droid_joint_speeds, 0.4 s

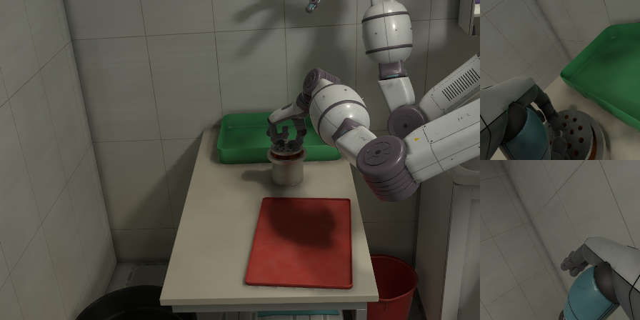R joints 52 -2 25 126 14 -90 40, 704 -337 536, 74 52 -42, 66 -70 28, 119, tips 21 -14 152, 30 130 154, 6 130 155. L joints 70 11 -73 88 26 -78 60, 731 -176 115, 3 0 -100, -98 18 -3, 2, tips 25 -41 133, 28 -72 135, 9 -56 78. Torso joints 554. Camera 479 1486 947, 21 -86 -46, -98 -20 -7

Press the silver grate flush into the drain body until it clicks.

[0.00, 0.00, 0.00, 0.00, 0.00, 0.00, 0.00, 0.00, 0.000, 0.000, 0.000, 0.000, 0.000, 0.000, 0.000, 0.000, 0.000, -0.04, 0.00, -0.01, -0.04, -0.04, 0.06, 0.00, 1.00, 0.000, 0.000, 0.000, 0.000, 0.000, 0.000, 0.000, 0.000, 0.000, 0.000]
